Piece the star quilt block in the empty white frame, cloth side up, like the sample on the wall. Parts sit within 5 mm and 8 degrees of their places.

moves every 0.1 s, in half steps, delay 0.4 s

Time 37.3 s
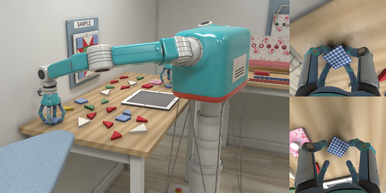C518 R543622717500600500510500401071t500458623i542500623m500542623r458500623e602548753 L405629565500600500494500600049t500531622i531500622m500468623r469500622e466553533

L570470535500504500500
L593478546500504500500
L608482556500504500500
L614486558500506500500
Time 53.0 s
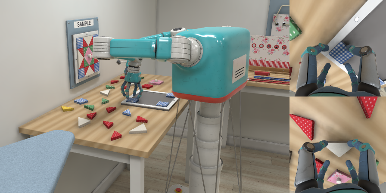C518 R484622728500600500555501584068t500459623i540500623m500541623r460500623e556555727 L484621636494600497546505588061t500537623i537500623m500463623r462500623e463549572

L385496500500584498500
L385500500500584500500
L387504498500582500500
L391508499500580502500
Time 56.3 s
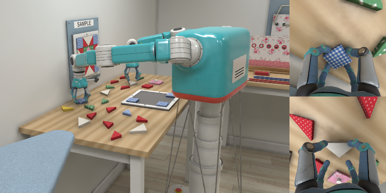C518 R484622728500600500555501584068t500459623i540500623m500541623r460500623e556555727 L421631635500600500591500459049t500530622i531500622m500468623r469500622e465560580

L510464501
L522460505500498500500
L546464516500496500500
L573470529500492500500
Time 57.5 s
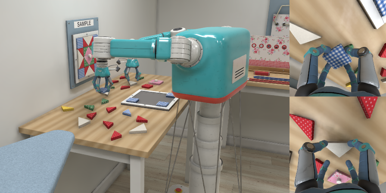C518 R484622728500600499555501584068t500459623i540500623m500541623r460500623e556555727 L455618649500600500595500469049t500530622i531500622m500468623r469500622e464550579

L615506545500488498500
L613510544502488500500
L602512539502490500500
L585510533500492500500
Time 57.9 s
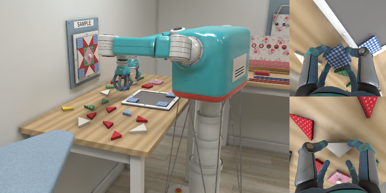C518 R484622728500600500555501584068t500459623i540500623m500541623r460500623e556555727 L484619660500600500598499478049t500530622i531500622m500468623r469500622e468550590

L554506521
L527502509
L512500501
hold
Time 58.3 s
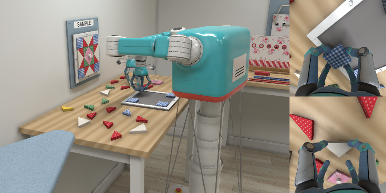C518 R484622728500600500555501584068t500459623i540500623m500541623r460500623e556555727 L505622669500600500599500485049t500530622i531500622m500468623r469500622e475553603

hold
L500498500500498500500
hold
hold
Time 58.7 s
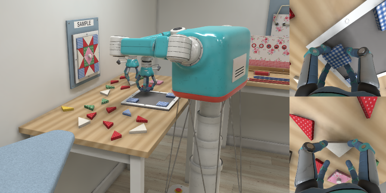C518 R484622728500600500555501584068t500459623i540500623m500541623r460500623e556555727 L507622669500600500599500485049t500530622i531500622m500468623r469500622e477553605

R498510504 L502506498500502500500
R493524507502502500500 L504516499500504500500
R494530503 L502520498
R498526500 L500518500
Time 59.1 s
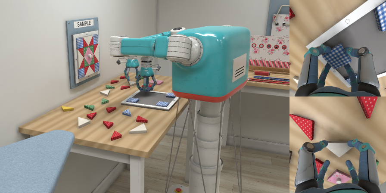C518 R484622728500600500555501584068t500459623i540500623m500541623r460500623e556555727 L507623669500600500599500486049t500530622i531500622m500468623r469500622e477553605

R502518500 L502512500
R502508500 L502506498
hold
R502500498
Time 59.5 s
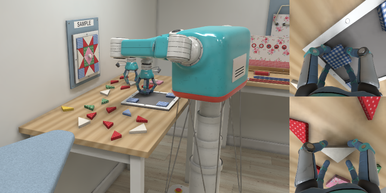C518 R483629729500600500556500583068t500459623i540500623m500541623r460500623e554559723 L507627669500600500599500484049t500530622i531500622m500468623r469500622e478556606

Ri501500500 L502498500
hold
hold
Rr499500500
Rt500508500i492500500m500492500r508500500 Lt500488496i483500494m500519494r518500494
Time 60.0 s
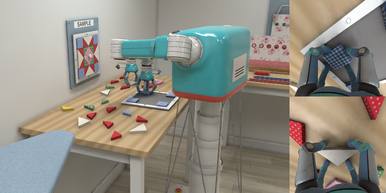C518 R483630729500600501556500583068t500459623i540500623m500541623r460500623e554559723 L507628669500600500599500484049t500530622i531500622m500468623r469500622e478557606

R502496498t500512500i488500500m500488500r512500500 L500496500502500500500t500501500i499500500m500501500r501500500
Rt500512500i488500500m500488500r512500500 L500496500502502500500t500501500i501500500m500499500r499500500
Rt500502499i496500499m500496499r504500499 L500496498504506502500t500502500i502500500m500498500r498500500
Rt500509497i486500495m500485495r515500495 L502494498507510505500t500503500i503500500m500497500r497500500
Rt500519492i474500488m500472488r527500488 L500490498509514505500
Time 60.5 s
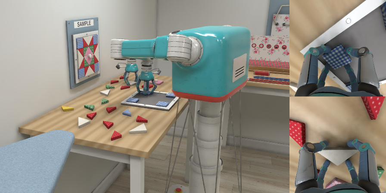C518 R483629729500600500556500583052t500468623i534500623m500533623r467500623e554559723 L507628669500600501599500484052t500532623i533500623m500467623r468500623e478557606

Rt500524489i467500483m500466482r534500482 L500490498511518505500i502500500r498500500
Ri470500485m500466482r534500482 L500492500513522510500t500502500i502500500r498500500
Rt500519491i473500486m500465481r535500481 L497494506511518509500m500499500
Ri474500487m499466483 L494496513t500502500m500499500
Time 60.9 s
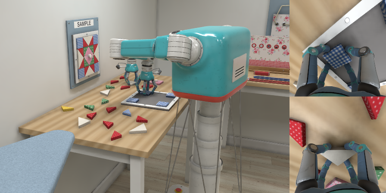C518 R483630729500600500556500583045t500473622i527500621m500531623r469500623e554559723 L507627669497600506597504475057t500535623i536500623m500464623r465500623e477556604

R500490500t500518492m499466483 L490498519502502500500r499500500
R500480500i474501487m499466483r535501481 L489498523
R502470500i474501487m499465482r535501481 L491496523
R502464498i474501487m499465482r535501481 L494496519
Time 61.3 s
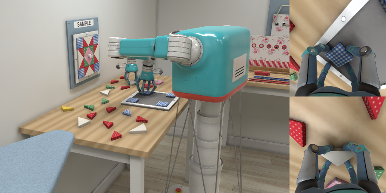C518 R483629729500600500556500583044t500474621i526500621m500531622r469500622e554559723 L506627671494599513594510466060t500537623i537500623m500463623r463500623e476554603

R502466498i474501487m498465482r535501481 L496498514
R502476498i474502487m498466482r535502481 L497498508
R502486500i474502487m498466482r535502481 L500492502
Ri474502487m498465482r535502481 L502482496498500500500
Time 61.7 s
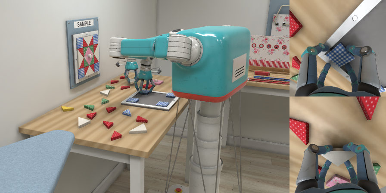C518 R483623729500600500556500583044t500474621i526500621m500531622r469500622e554556725 L503627676494599513594510466061t500537623i537500623m500463623r463500623e477555606

R502496496500502500500i474502487m497465482r535502481 L501476490494500497500
R505496493500506500500i474503487m497465482r535502481 L496476483490500497500
R512494483500516500500i474503487m497465482r535503481 L484476466491502495500
R524490467500532500500i474503487m497465482r535503481 L467478439489504495500
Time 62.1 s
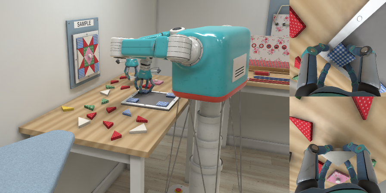C518 R483621729500600500556500583044t500474621i526500621m500531622r469500622e555554725 L503625676495599512593509466061t500538623i537500623m500463623r462500623e478554606

R532486450500546498500i474503487m497465482r535503480 L450480413489504495500i501500500
R538486440500556498500i474503487m496465482r536503480 L440484396490504497500
R542488437500562500500i474503488m496465482r535503481 L433486387492506497500
R542488437500564500500i475503488m496465482r534503482 L432488383496508500500
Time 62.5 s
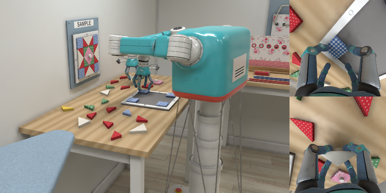C518 R487620724500600500570500572044t500474621i526500621m500531622r469500622e557553728 L498620666498600504593503464061t500538623i537500623m500463623r462500623e474551601

R542490435500564500500t500517493i475504488m496465482r535503482 L434490383498508500500
R542492435500564500500i475504488m496465482r535503481 L434492385500506500500
R542494437500564498500i475504488m496465482r535504481 L432494385500506500500
R542496435500564498500i475504488m496465481r535504481 L432496385500506500500
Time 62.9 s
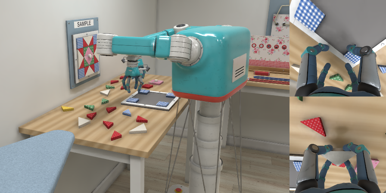C518 R495618710500600500594500533044t500474621i526500621m500531622r469500622e562549733 L483618641500600500591500459061t500538623i538500623m500463623r462500623e464547577

R542498435500566500500i475504488m496465481r535504480 L432500385498506500500
R542500435500566500500i475504488m496465481r535504480 L434502385498506500500e525480394
R542502437500564500500i476504488m495465481r535504480e489494489 L434504385500506500500e535478400
R542502435500564500500i476504488m495465481r534504481 L434506385500506500500e538480408
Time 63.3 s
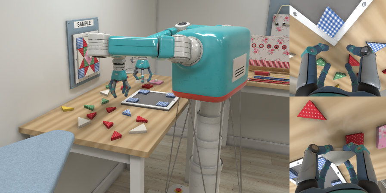C518 R504618696500600500599500485044t500474621i526500621m500531622r469500622e563547734 L468617616500600501589500455061t500538623i538500623m500463623r462500623e463544549

R542504435500564500500i476504489m495465482r534504482 L432508383500508502500
R542506437500564498500i476505488m495465481r535504481 L432510385498508502500
R540508440500560498500t499517493i476505489m495465481r535504481 L437510393498506500500
R535508448500552500500i476505489m495465481r535504481 L445512407500504500500
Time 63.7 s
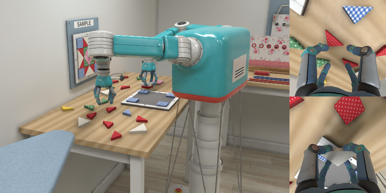C518 R513619681500600500580500440044t500474621i526500621m500531622r469500622e561546733 L453619590501600501587500450061t500538623i538500623m500463623r462500623e469540527

R525506463500540500500i476505489m495465481r535504481 L460508431500504500500
R515502478500524500500i477505489m495465481r535505481 L479504459
R507500491500510500500t499516493i477505489m495465481r535505481 L490500483
Rt499516493i477505490m495465481r535505481
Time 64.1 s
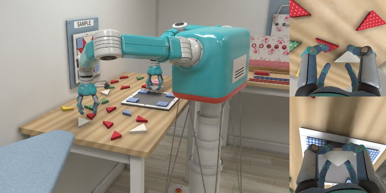C518 R520621670500600500552500415044t500474622i526500622m500531622r469500622e558548729 L440621570500600500585500447061t500538623i538500623m500463623r462500623e477539514

Rt499516493i477505490m494464481r535505481
Rt499516493i477505490m494464481r535505481
Rt499516493i477506490m494464480r535505481
R502502500t499516493i477506490m494464480r535505481 L504506500t500503500i503500500m500496500r497500500
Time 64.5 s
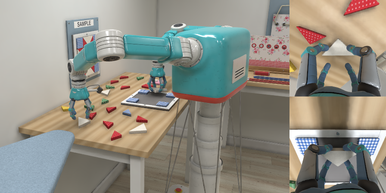C518 R522622667500600500542500409044t500474622i526500622m500531622r469500622e556549728 L437622564501600500584500446061t500538623i538500623m500463623r462500623e478539513

R502512500t499516493i477506490m494464480r535505481 L506520501500500502500
R500520500t499516493i478506490m494465480r535505481 L506530501m500497500
R500522500t499516493i478506490m494465480r535505481 L504530500
R500516500t499516493i478506490m494465481r535505481 L502524498
R502508500t499516493i478506490m494465481r535505481 L502514498
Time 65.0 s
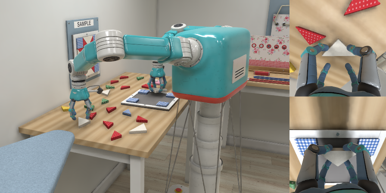C518 R522624667500600500542500409044t500474622i526500622m500531622r469500622e557550728 L438625564500600500584500446066t500540623i540500623m500460623r460500623e478539513

R502504498t499515493i478506490m494465481r535506481 L502506498
Rt499515493i478506490m493465481r535506481
Rt499515494i478507490m493465481r535506481
Rt499515493i479507490m493465481r535506480
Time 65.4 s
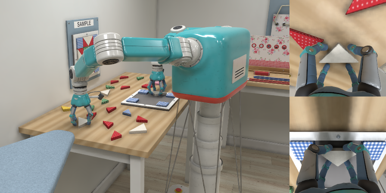C518 R522627668500600500542500409044t500474622i526500622m500531622r469500622e556553728 L438630564500600500584500446067t500540623i540500623m500460623r460500623e477542514

Rt499515494i479507491m493465481r535506481
R502498500t500508497i489503496m497481493r519502493 Lt500492500i492500500m500508500r508500500
R502498500502502500500t500501500i499500500m500499500r501500500 L500498500t500488500i488500500m500512500r512500500
R500496500504502499500t500499500i501500500m500501500r499500500 L500496500m500512500
R500494498508500497500t500497500i502500500m500502500r498500500 Lt500498500i497500500m500504500r503500500
R500492498513500496500t500496500i504500500m500502500r497500500 Lt500491497i486500495m500514495r514500495
R500490498519500494500t500493500i508500500m500505500r495500500 L502498498t500481492i473500488m500526488r527500488
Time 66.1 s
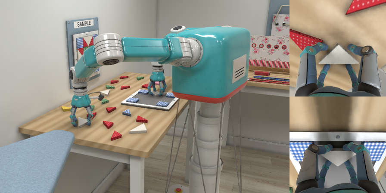C518 R522628668500600500542500409045t500473622i527500622m500532622r469500622e556553728 L438630564500600500584500446061t500537623i538500623m500462623r462500623e477542514

R503490504517500494500t500493500i509500500m500505500r495500500 Lt500475489i466500483m500533483r533500483
R508494515508500497500t500495501i506500501m500502500r498500500 Lm500530485r529500486
R509496521t500497501 Lm500528486r527500487
R509498521 Li466501483r527501487
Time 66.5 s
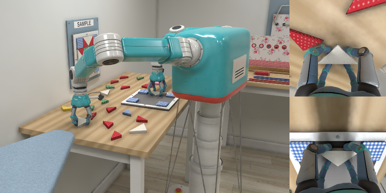C518 R522627668504599510542507409054t500468622i531500622m500536623r465500623e552551723 L438630564500600500584500446045t500531622i531500622m500472622r472500622e476542514

R508498515i501500500 L500490498t500475489i466501483m501527487r527501487
R505498511 L502480498
R501492504 L506470503500498500500i466501483m501527487r527501487
R500484496498500502500 L509464507500496500500i466502483m501527487r527502487
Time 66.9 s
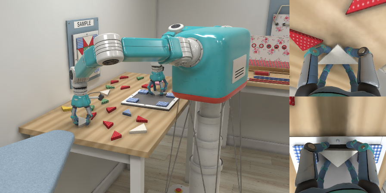C518 R524626671505599513542510410061t500463623i537500623m500538623r462500623e554550725 L438630564500600500584500446044t500531622i531500622m500473621r473500621e477542514

R500478498496500503500 L526464521500488500500i466502483m501527487r527502487
R503474506492502503500 L549468542500474500500i466502483m502527487r527502487e497484508
R508476529489508505500 L571476561500464500500i466502483m502527487r527502487e490490517
R515480560489516505500 L585482575500456500500i466502483m502527487r527502487e483496526
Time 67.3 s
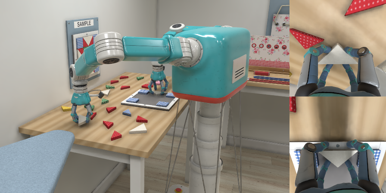C518 R524625673505599513542510410062t500463623i538500623m500538623r463500623e555549726 L439625565500600500585500447044t500531622i531500622m500473621r473500621e478540513

R521484589489522505500 L595486582500452500500i466503483m502527487r526503487
R527484610489524505500 L597486583500450500500i466503483m502527487r526503487
R530486619494526503500e609482566 L597488583502448500500t500475488i466503483m503527487r526503487
R529488621498528502500e597478546 L595490582502448500500i466503483m503527487r526503487
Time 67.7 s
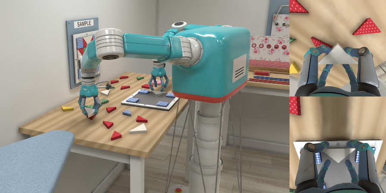C518 R525621677502600507538505408062t500463623i538500623m500538623r463500623e563546734 L450620575500600500594500466044t500531622i531500622m500473621r473500621e476537516

R528490618500530500500 L595492582500448498500i466503482m503527487r526504487
R527492620500530500500 L596492585500448498500t500476489i466503482m503527487r526504487
R529494623500528500500 L596496585500450500500i466504482m503527487r526504487
R527494620500528500500 L595496582502450500500i466504482m503526487r526504487e480524625
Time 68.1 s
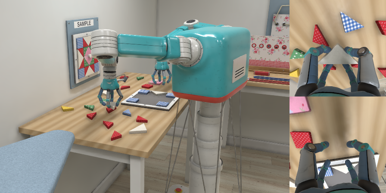C518 R531618702500600500519500402061t500463623i538500623m500538623r463500623e586542748 L472618594499600500600501503044t500531622i531500622m500473621r473500621e469540528

R528498618500528498500 L595498582502448500500i466504482m503526487r526504487
R527500620502528498500 L595500582500448498500i466504482m504526488r526504488
R529500623502528500500 L597502583500450498500i466504482m504526488r526504488
R529502621500528500500e528498501 L597502583502450500500i465504482m504526488r525504488
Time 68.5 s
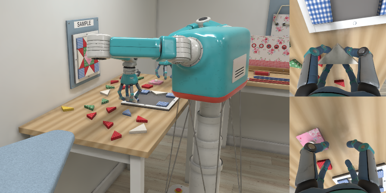C518 R537617729500600500497500400061t500463623i538500623m500538623r463500623e604540753 L493617613500600499592500540044t500530622i531500622m500473621r473500621e462546554

R527504620500528500500e512504501 L597504583502448500500t500475488i465504482m504526488r525505488
R525506620502528500500e506510501 L597506583500448498500i465504481m504526488r525505488
R527510620502528500500e496518501 L595508582500450500500i465504481m504526488r525505488
R527510620502528500500e482524502 L597508583502450500500t500476489i465504481m504525488r525505488
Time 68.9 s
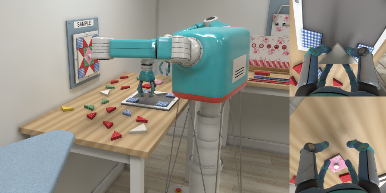C518 R544617756500600500475500403061t500463623i538500623m500538623r463500623e613540754 L514618631500600499570500571044t500530622i531500622m500473622r473500622e466553583

R526510612500526500500e470528498 L591508576502454500500i465504481m504525488r525505488
R524510600502524500500 L578510566500460500500i465505481m504525488r525505488
R517506573502518500500 L556506549500470498500i465505481m505525489r525505489
R511502542502510500500 L533504526502482498500i465505481m505525489r525505489
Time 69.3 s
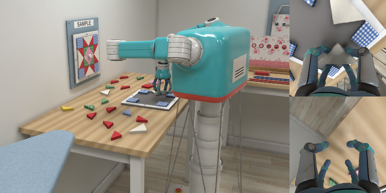C518 R550619783500600500455500411061t500463623i538500623m500538623r463500623e611544754 L535620650500600499538501593044t500530622i531500622m500473622r473500621e480559609

R504498519502504500500 L515500510i465505481m505525489r525505489
Lt500475488i465505481m505525489r525505489
L502498500500500500500i464505481m505525489r524506489
L502498498i464505480m505525489r524506489
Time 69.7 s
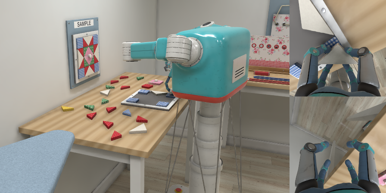C518 R555622803500600500441500419061t500463623i538500623m500538623r463500623e605550754 L550622663501600499510501599044t500530622i531500622m500473622r473500622e493562620

Li465505481m505525489r524506489
R502496500 Li465505481m505524489r524506489 B500501503
Li465505481m505524489r524506489 B499501512
Li465505481m505524489r524506489 B498501527
